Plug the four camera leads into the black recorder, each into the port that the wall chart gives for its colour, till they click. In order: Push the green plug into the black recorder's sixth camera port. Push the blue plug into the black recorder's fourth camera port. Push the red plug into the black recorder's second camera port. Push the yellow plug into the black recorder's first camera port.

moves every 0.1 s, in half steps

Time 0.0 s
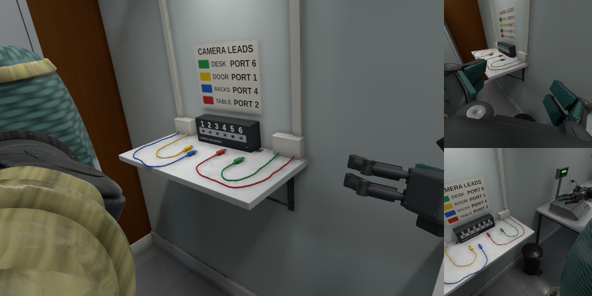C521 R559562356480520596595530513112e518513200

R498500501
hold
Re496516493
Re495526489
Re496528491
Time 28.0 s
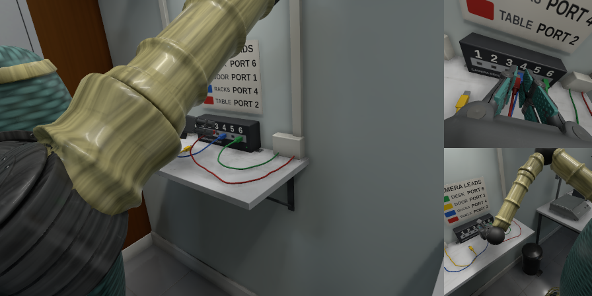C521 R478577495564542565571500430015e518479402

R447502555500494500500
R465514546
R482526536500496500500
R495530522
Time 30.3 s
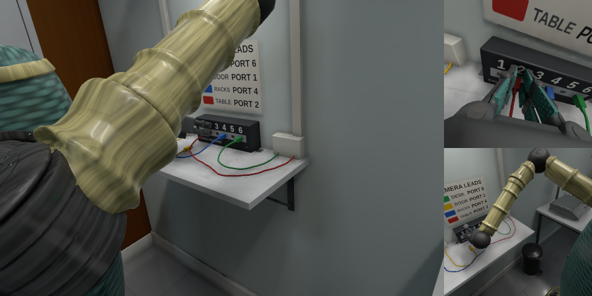C521 R476583512561544566574499432015e513487411

hold
R512500514
R506500508
R501500502
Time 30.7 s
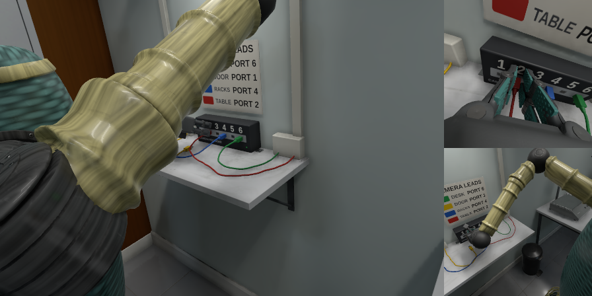C521 R476583512561543566574499432015e513487410

R496500497
R496498495
hold
hold
R498498496500502500513
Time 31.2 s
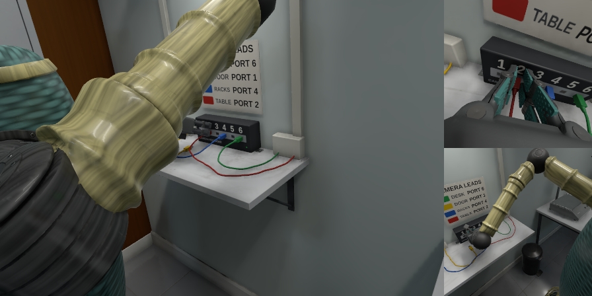C521 R476583512561542567574500432015e513487411

hold
hold
hold
hold
hold
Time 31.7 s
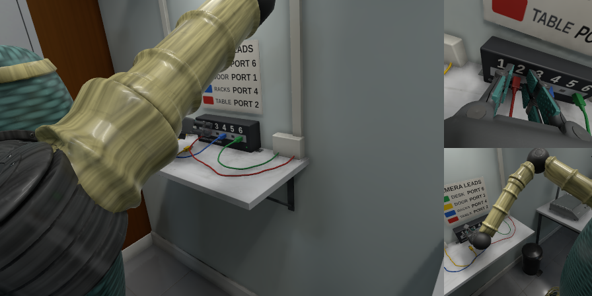C521 R475583512562542566573500432028e513487411

R493490495500498500500
R487480486499498503512
R473470477497498504500
R459468471497496504500
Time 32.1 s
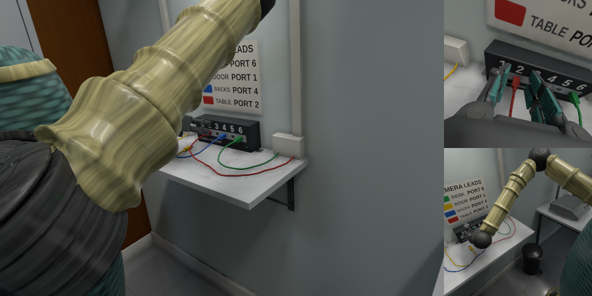C521 R472579509560543567574500433040e513484409

R442480468495496504500e481476498
R432492471493496504500
R432500475493494504500
R443504479494496505500
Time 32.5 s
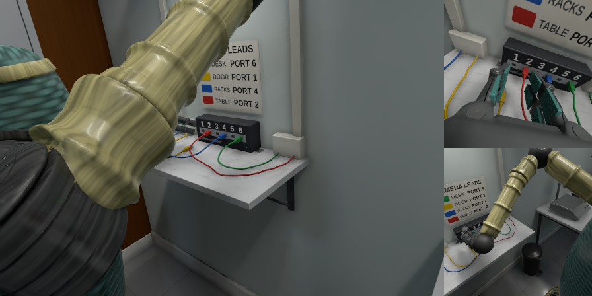C521 R459576503557548567577499436040e509481410

R457504485495496504500
R471502490
R481500494
R489500496498500501500
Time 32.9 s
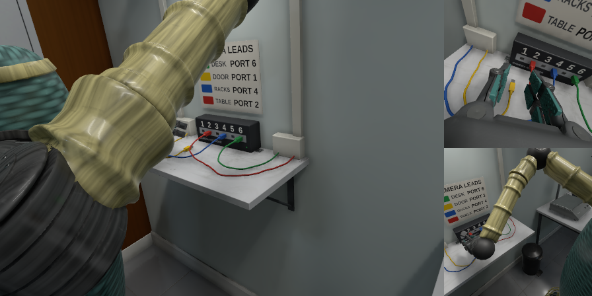C521 R452577500555550567578500437040e507481411

hold
hold
R500500500
hold
R500502500502500499490
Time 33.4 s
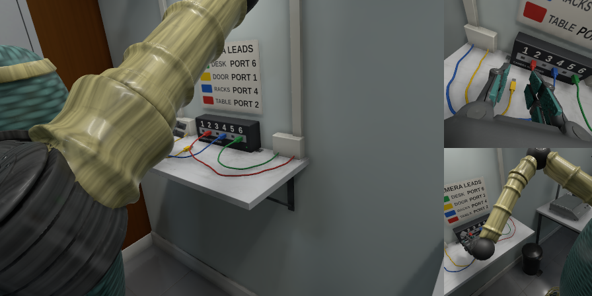C521 R451577500554551567578500437040e506481411

R505512506504498498500
R510526511507496496500
R515548517510494493500
R519562520511494490500
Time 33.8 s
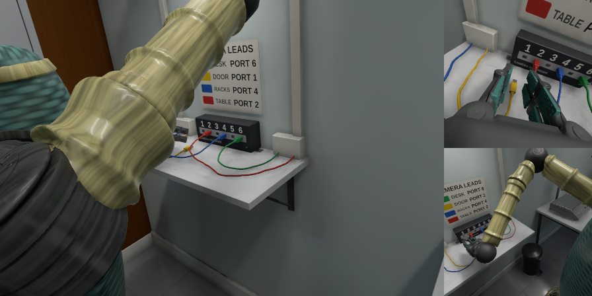C521 R454585503554545571580500440030e506485414

R514558515508496494500
R509546509
R504528503
R501516502e512526505
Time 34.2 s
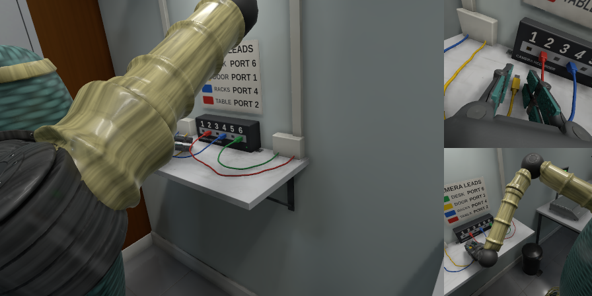C521 R456593505554542573580500440030e505492417

hold
R500502500
hold
R498500501500500500470
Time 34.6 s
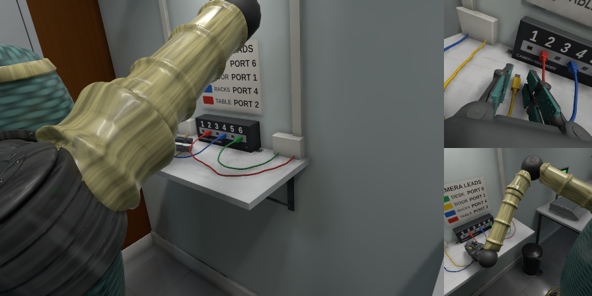C521 R456594505554542573580500440030e506494418

R500500500
hold
hold
hold
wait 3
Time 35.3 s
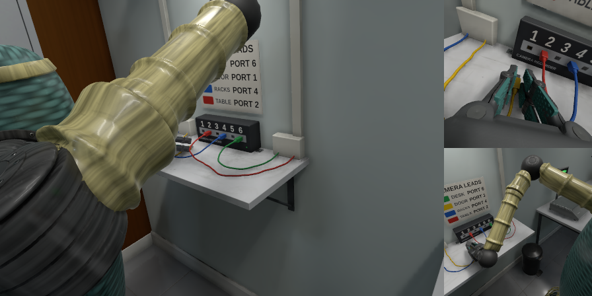C521 R456594505554542573580500440015e506494418

R500486500500502500500
R501472502500504500500
R508458507500506500500
R516452514500510500500
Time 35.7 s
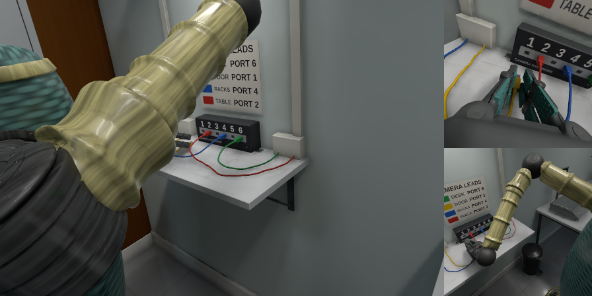C521 R456589506556542571579500438015e507492416

R527460527500512500500
R533476535502510499500
R530490534502506499500
R523498524500504500500
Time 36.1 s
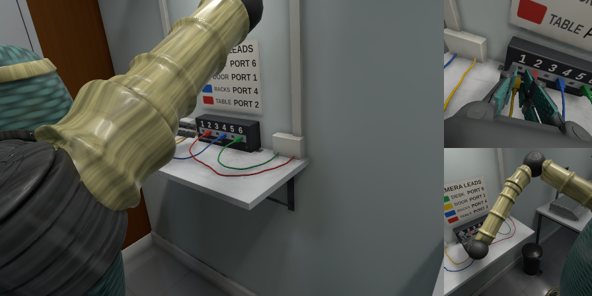C521 R462583512561542567574500433015e508491416

R516500514
R510500511
R506500508
hold
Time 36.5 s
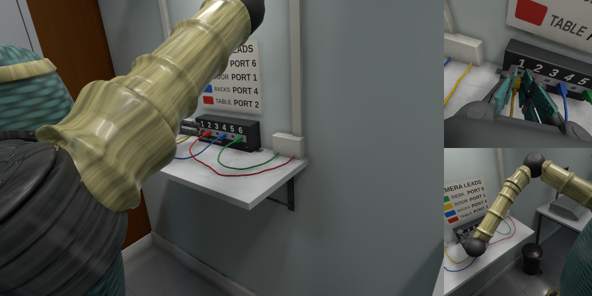C521 R465583515562542567573500432015e508492416

hold
hold
R501500502
R504500505
R508500507
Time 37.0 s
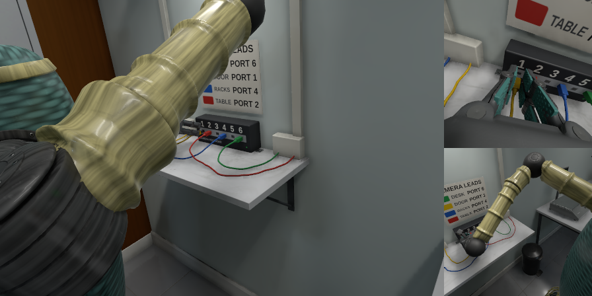C521 R466583515561542567574500432015e508492416

R510500511e499496498
R513500514
R515498517
R520498522
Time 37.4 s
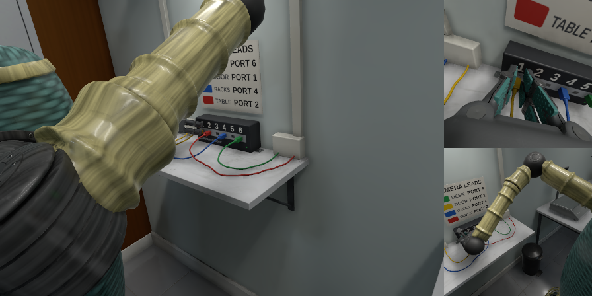C521 R468583518561542567574500432015e509492415

R523500524
R523500524
R519500520
R512500514
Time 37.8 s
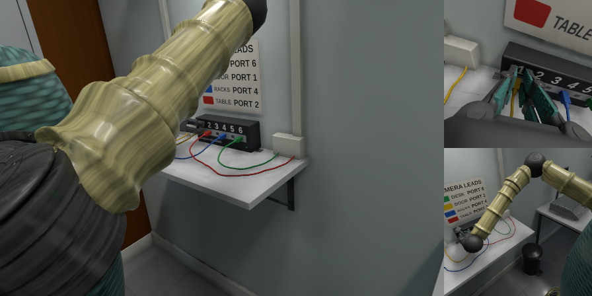C521 R469583519561544566574499432015e509492415

R506500508
R501500502
R496500497
R496498495
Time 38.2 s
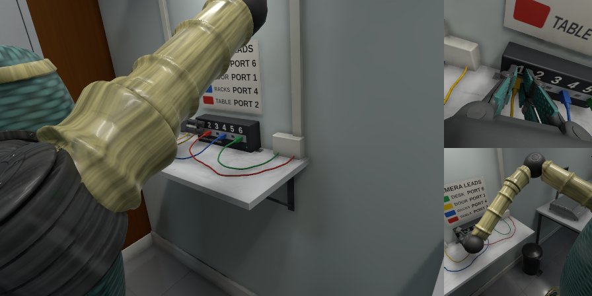C521 R469583519561543567574500433015e509492415

hold
hold
R498498496500500500513
hold
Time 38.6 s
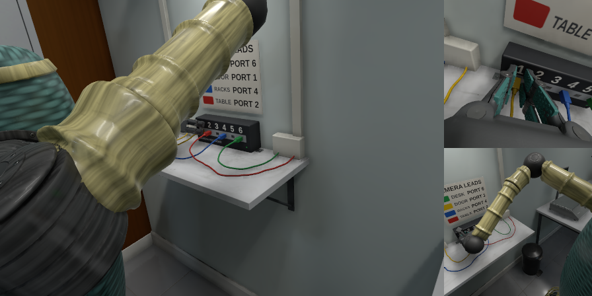C521 R469583518561542567574500433024e509492415

R496498497
hold
R496496497
R493488490498500501500
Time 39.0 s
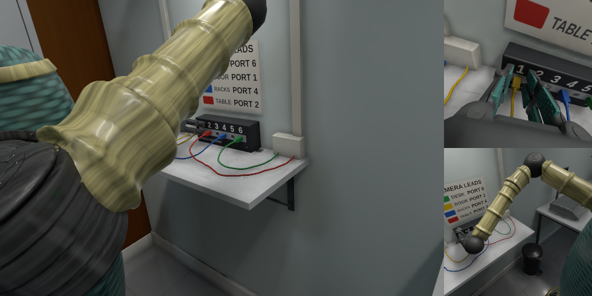C521 R468582518561542567574500433028e509492415

R486472480496500502500
R479456470495500504500
R479444457494500505540
R485436443494502505540e517446463
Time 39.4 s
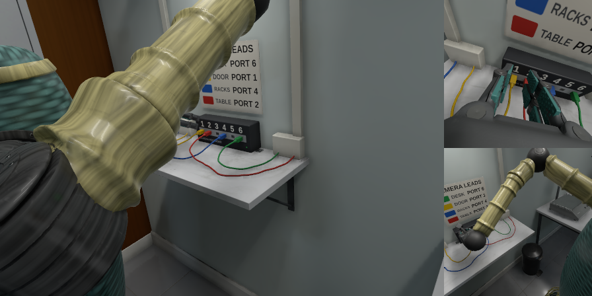C521 R464573510560547565574500433040e511485411

R495434436494502505540e522442454
R501436433494500505540
R503444438494500505540
R504450449494500505530
